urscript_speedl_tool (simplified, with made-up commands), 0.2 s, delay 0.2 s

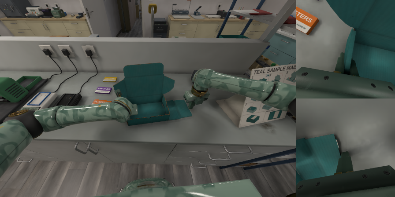R 252 472 351, 3 100 0, 99 -3 14, 0. L -111 463 311, -7 84 53, 99 -1 14, 9. Base. Head -5 49. Camera 484, 0 75 66, 100 0 0

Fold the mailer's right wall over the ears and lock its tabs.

right: speedl(in_tool([0.000, 0.000, 0.000, 0.00, 0.00, 0.00]), a=5)
right: rq_move(255)
left: speedl(in_tool([0.000, 0.000, 0.000, 0.00, 0.00, 0.00]), a=5)
left: rq_move(237)
set_base([0.000, 0.000, 0.00])
set_head([0.00, 0.00])
